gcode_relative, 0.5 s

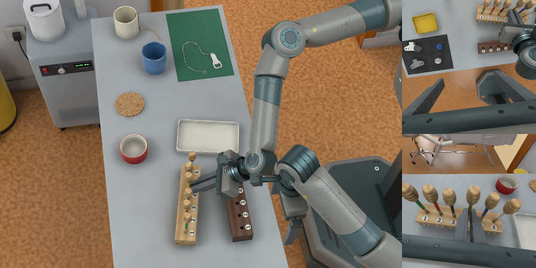R 784 108 94, 69 -16 -70, -23 -97 0, 7. L 593 321 301, 0 0 -100, 0 -100 0, 128. Camera 922 889 1670, -10 -52 -85, -99 17 2

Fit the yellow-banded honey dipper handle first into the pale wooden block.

T1 G91 G1 X-0.4 Y0.0 Z-10.3 A0.0 B0.0 C0.0 S0.0
